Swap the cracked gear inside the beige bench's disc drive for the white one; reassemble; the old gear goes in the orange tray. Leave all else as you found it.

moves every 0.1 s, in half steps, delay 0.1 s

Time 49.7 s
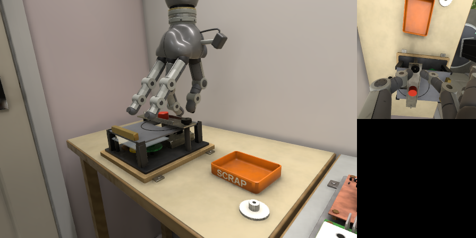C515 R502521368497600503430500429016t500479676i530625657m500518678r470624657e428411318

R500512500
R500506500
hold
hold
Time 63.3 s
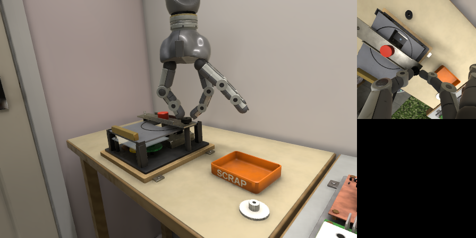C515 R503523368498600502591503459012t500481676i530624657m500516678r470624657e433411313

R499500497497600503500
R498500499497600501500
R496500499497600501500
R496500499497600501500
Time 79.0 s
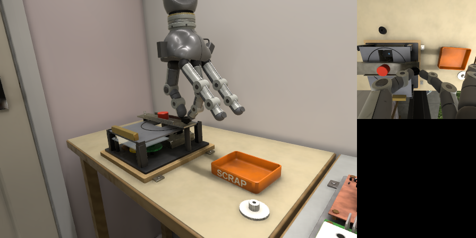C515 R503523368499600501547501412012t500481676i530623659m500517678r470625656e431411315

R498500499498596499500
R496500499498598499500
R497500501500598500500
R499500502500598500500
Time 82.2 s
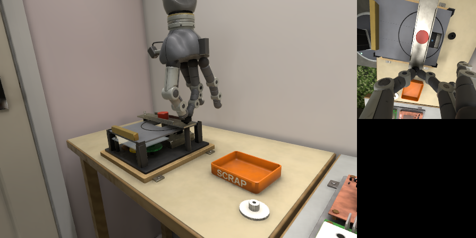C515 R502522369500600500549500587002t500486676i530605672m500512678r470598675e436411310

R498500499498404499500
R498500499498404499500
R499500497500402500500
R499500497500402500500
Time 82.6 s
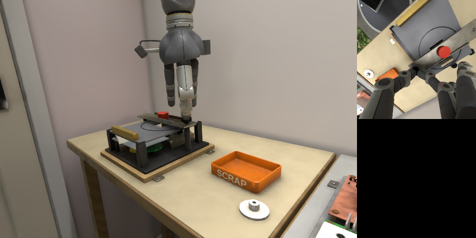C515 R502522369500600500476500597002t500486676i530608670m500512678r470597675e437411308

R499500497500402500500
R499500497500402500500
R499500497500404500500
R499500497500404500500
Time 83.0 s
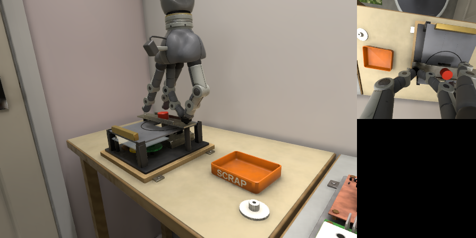C515 R501522369500600500416500554002t500486676i530608670m500512678r470597675e438410306

R501500498500402500500
R501500498500402500500
R501500498500412500500
R501500498500450500500
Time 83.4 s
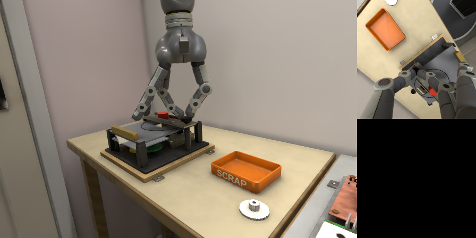C515 R501522368500600500401500483002t500486676i530608670m500512678r470597675e440411304

R500500500500484500500
hold
hold
R500486500
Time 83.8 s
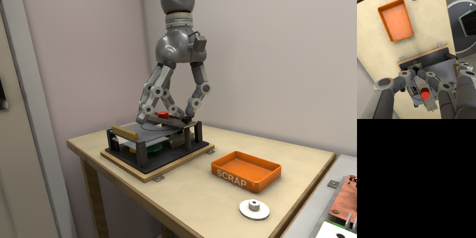C515 R501522368500600500405500469002t500486676i530608670m500512678r470597675e440411304

R499474502500504500500
R505468510500516500500
R513472524500534500500
R521490542500560500500
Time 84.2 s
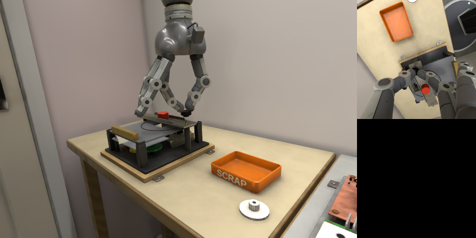C515 R502517370500600500403500478002t500486676i530608670m500512678r470597675e439411304

R528506557500580500500
R531520565500588500500
R531528565500592500500
R531538565500594500500
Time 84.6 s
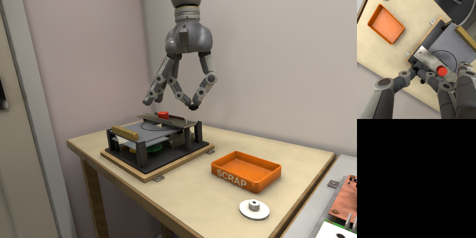C515 R509519383500600500407500538002t500486676i530608670m500512678r470597675e448417315

R531546565501592498500
R529562560501584498500
R526576552501574498500
R518578537503552499500
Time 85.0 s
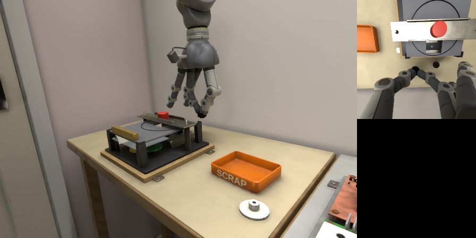C515 R515530396500600499452501588002t500486676i530608670m500512678r470597675e455428330

R508568520503526499500
R502548505503510499500
R500530500
R501516498
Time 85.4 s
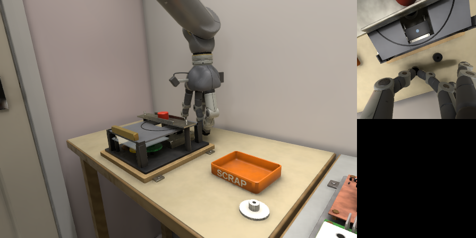C515 R517544400500600500470500595002t500486676i530608670m500512678r470597675e458432334

hold
hold
hold
Rt500503498i500504497m500494497r500504498
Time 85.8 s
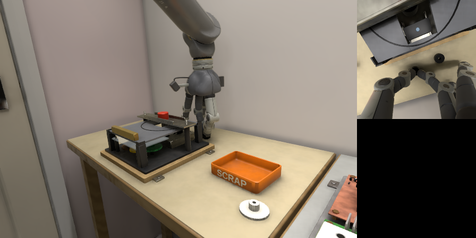C515 R517545400500600500469500595002t500486676i530608670m500512678r470597675e458432334

Rt500500499i500509493m500499498r500514492
Rt500496500m500504500r500522487
Rt500496500i500516487m500505500r500520487
Rt500496501i500513489m500505501r500515488
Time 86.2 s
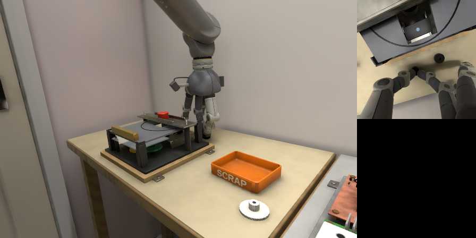C515 R517545400500600500469500595007t500484675i530613666m500514678r470618663e458432334

Ri500512490
R500492500i500505496r500505496
R500480500i500505496
R500472500
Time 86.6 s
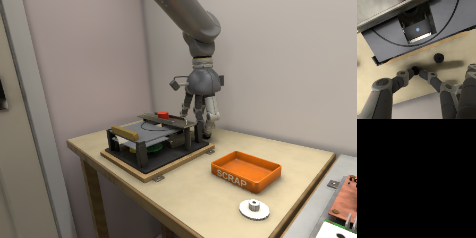C515 R517543400500600500469500595011t500482676i530623658m500516678r470621660e458432333

R500474500r500504496
R500484500
R500492500i500502498r500503497
R500498500r500504496
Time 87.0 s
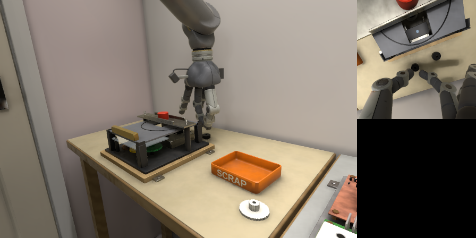C515 R517539400500600500469500595011t500482676i530623659m500516678r470621660e457431332

hold
hold
Rt500494502i500500499m500506502r500502498
Rt500474507i500491507m500526506r500493505
Rt500450506i500479514m500547506r500484511
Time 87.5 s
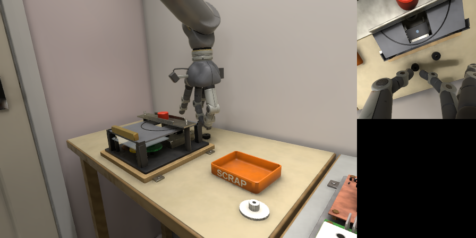C515 R517539400500600500469500595024t500476678i530619662m500523680r470619662e457431332

Rt500439500i500479513m500556502r500475515
Rt500446494i500480510m500549495r500483509
Ri500490504m500533493r500492503
Rt500481494i500497499r500501498
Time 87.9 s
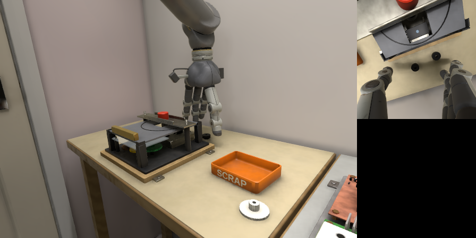C515 R517539400500600500469500595145t500415679i530588681m500583681r470590680e457431332

Ri500503497
Rt500498499i500501497m500501499r500498498
R500490500t500509499i500493497m500491499r500489499
R498476499t500511500i500490499m500489500r500487500
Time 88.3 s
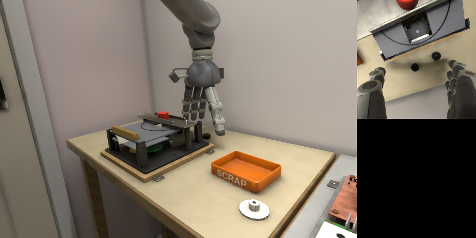C515 R517538400500600500469500595152t500410677i530587679m500587679r470588678e457430332

R493454495500508500500t500510499i500490499m500489499r500489499
R484434492500518500500t500508499i500489499m500489499r500489499
R468430484500536500500t500507500i500489500m500489500r500488500
R450438475500554500500t500507500i500488500m500488500r500487500
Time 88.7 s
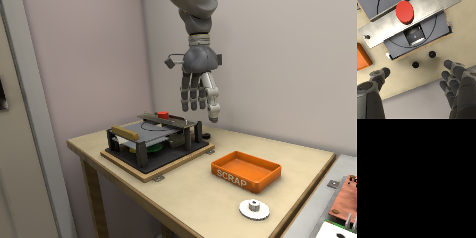C515 R513526398500600501484500599126t500423676i530572678m500572678r470572678e450424328

R435456468499570502500t500507499i500487500m500487500r500487500
R427476462497582501500t500507499i500488500m500488500r500487500
R423490461497586501500t500508499i500488500m500488500r500487500
R422496463499584502500t500509500i500488500m500488500r500487500
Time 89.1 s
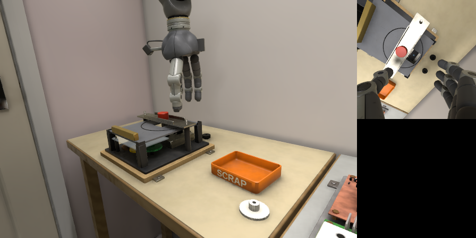C515 R498519390500600500543500590104t500430676i530558678m500558678r470557678e436415321

R435502468500570500500t500510500i500488500m500488500r500488500
R457508478499548502500t500511500i500488500m500488500r500488500
R478508490499526502500t500511500i500488500m500488500r500489500
Rt500511500i500495500m500495500r500495500
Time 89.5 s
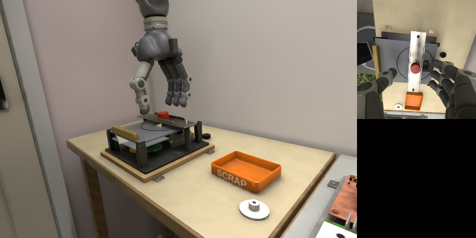C515 R487520385500600500574500567079t500441676i530544678m500544678r470542678e429411316

Rt500511500i500495500m500495500r500495500
R500500500t500512500i500496500m500496500
Rt500512500
Rt500501500i500499500m500499500
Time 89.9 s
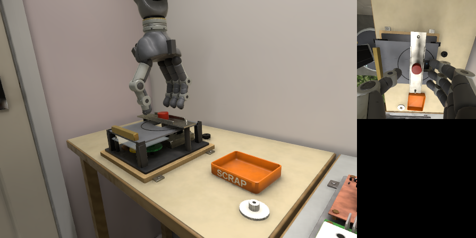C515 R487520385500600500574500567061t500454676i530538678m500538678r470538678e429411316

R502506501t500503500i500497500m500497500r500497500
R502516501t500505500i500499500m500499500r500499500
R502522501t500504500
R500524500t500501500i500501500r500501500
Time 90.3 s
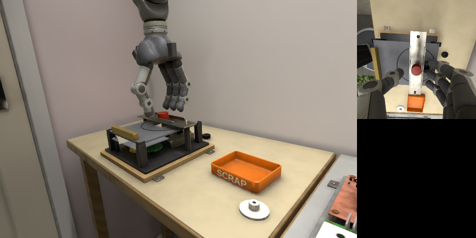C515 R487523385500600500574500567056t500458676i530537678m500537678r470537678e430411317

R500522500500498500500t500502500
R500518500t500502500
R500512500
hold
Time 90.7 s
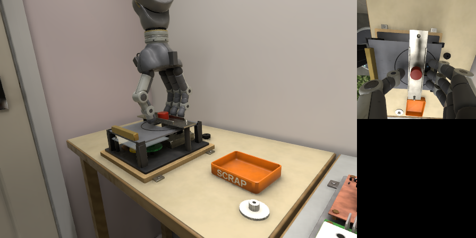C515 R487527385500600500573500568054t500459676i530538678m500537678r470537678e431412318

hold
Rt500502500i500498500m500498500r500499500
Rt500505500i500495500m500495500r500495500
Rt500505500
Rt500505500i500495500m500495500r500495500
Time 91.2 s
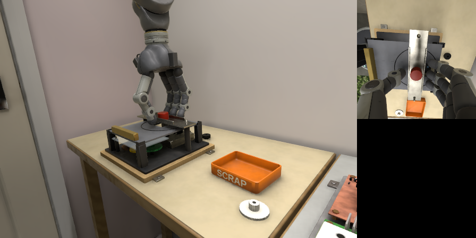C515 R487527385500600500574500568047t500463676i530534678m500533678r470534678e431412318

Rt500505500i500495500m500495500r500495500
Rt500505500i500495500m500495500r500495500
Rt500505500i500495500m500495500r500496500
Rt500501500i500499500m500499500r500495500
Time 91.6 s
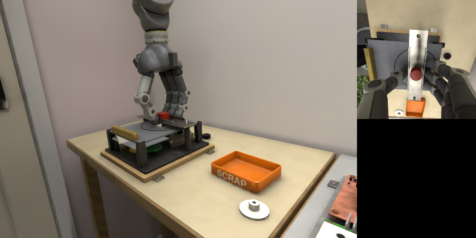C515 R487527385500600500574500568039t500466676i530529678m500529678r470528678e431412318

Rt500503499i500499500m500499500r500499500
Rt500508498i500497499m500496499r500498499
Rt500513496i500494498m500494498r500496498
R500498500r500495498
R500492500t500512496i500493498m500493498r500494498
R500480500t500512497r500494499
R500466500
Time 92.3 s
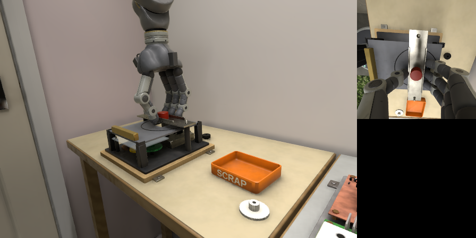C515 R487526385500600500574500568037t500468676i530529678m500529678r470529677e431412318

R491460507500508500500
R479460516500516500500
R460472532500532500500
R437486549500550500500
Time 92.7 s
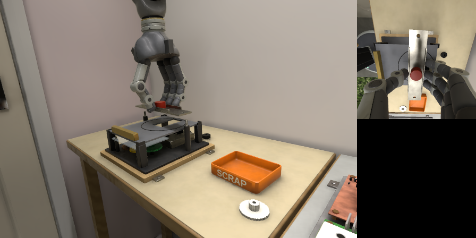C515 R484518388500600500580500561037t500468676i530529678m500529678r470529678e428411316

R422504561500560500500
R418516566500564500500
R419522564500566500500
R420526562500566500500
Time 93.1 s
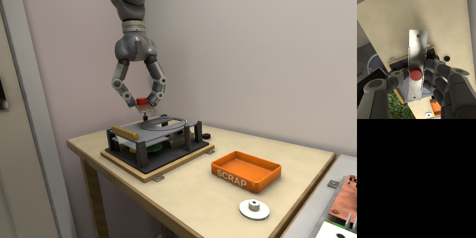C515 R467520402500600500598500518037t500468676i530529678m500529678r470529678e423412323

R420530562502564501500
R420532562502564501500
R422536561502564501500
R424540561502562501500
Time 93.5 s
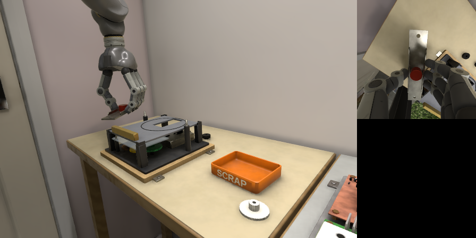C515 R449527416500600500595500469037t500468676i530529678m500529678r470529678e417417333

R426550556500558500500
R432558552500554500500
R449562541502542501500
R469560525502526501500
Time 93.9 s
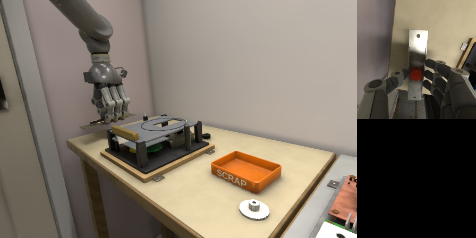C515 R434539428500600499573499432037t500468676i530529678m500529678r470529678e411424345

R488544510502512501500
R497528503502504501500
R501514498
hold
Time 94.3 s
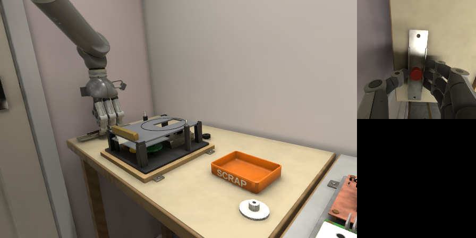C515 R431548430500600499567500426037t500468676i530529678m500529678r470529678e410427349

hold
Rt500511497i500494499m500494499
Rt500505499i500498500m500497500r500498500
Rt500499500i500501500m500501500r500501500
Rt500498500i500502500m500502500r500502500
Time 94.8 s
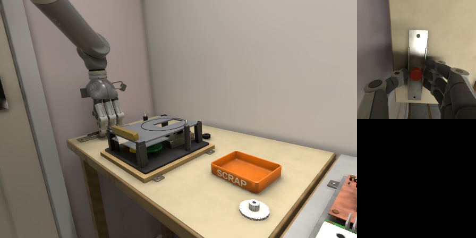C515 R431548430500600500567500426038t500467676i530529678m500529678r470529678e410427349

Rt500497500i500503500m500504500r500503500
Rt500497500i500504500m500504500r500503500
Rr500503500
Rm500503500
Rt500498500i500502500r500502500
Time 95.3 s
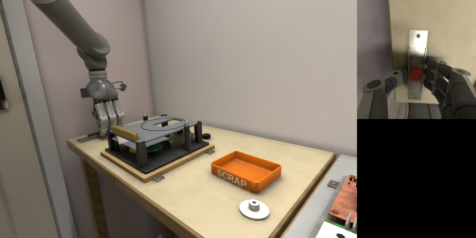C515 R431548430500600500567500426044t500464676i530532678m500532678r470532678e410427349

R500492500i500502500
R500480500t500498500
R506462489501492498500t500499500m500501500r500501500
R515448471499480497500t500501500
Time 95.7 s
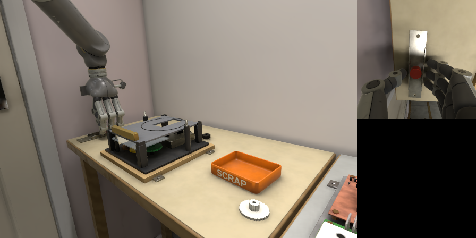C515 R431544429500600500569500428047t500463676i530534678m500534678r470533678e410425346

R528446448497466497500t500501500
R539452429497452497500
R543460418497442497500
R545466412497440497500
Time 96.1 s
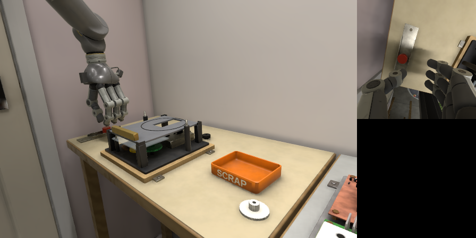C515 R439533415503600499589497455047t500464676i530534678m500534678r470534678e413416332

R546472410496438494500
R546476410496438494500
R546480410498438495500
R547482409498438493500
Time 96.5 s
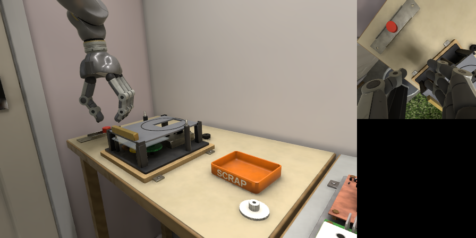C515 R449527395507600501600493502047t500464676i530534678m500534678r470534678e415408314

R547480409500438494500
R547480409500438494500
R545484412500440496500
R541488419500444496500
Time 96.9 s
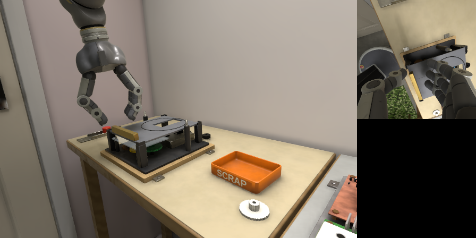C515 R459523375510599506587488547047t500464676i530534678m500534678r470534678e413404295

R533494440500458496500
R521500461501474498500
R511502483498486499500
R504502495
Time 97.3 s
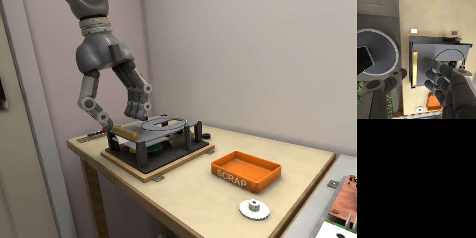C515 R464523365510599510574486566047t500464676i530534678m500534678r470534678e412404287

hold
hold
R500508500t500502500i500499500m500499500r500499500
R500518500t500510500i500490500m500490500r500490500
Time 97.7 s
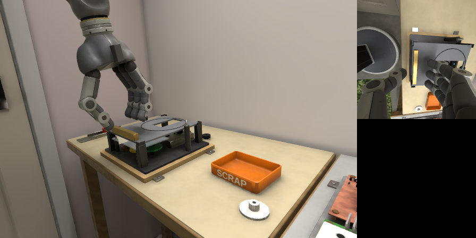C515 R465524365510599509574486566047t500464676i530534678m500534678r470534678e412404288

R499524502t500502500i500499500m500499500r500499500
R499522502t500506499i500497500m500497500r500497500
R498520499t500505500i500495500m500495500r500495500
R501516498t500505500i500495500m500495500r500495500
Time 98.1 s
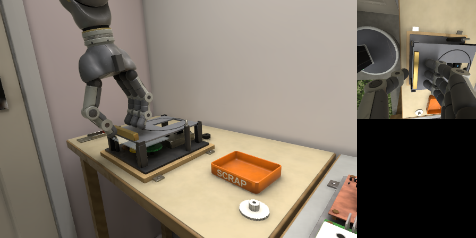C515 R464529365510599509574487566036t500470675i530529678m500529678r470529678e413404291

R500510500m500495500r500495500
Rt500503500m500499500r500499500
Rt500507498i500497499m500497499r500496499
Rt500502500i500499500m500499500r500499500
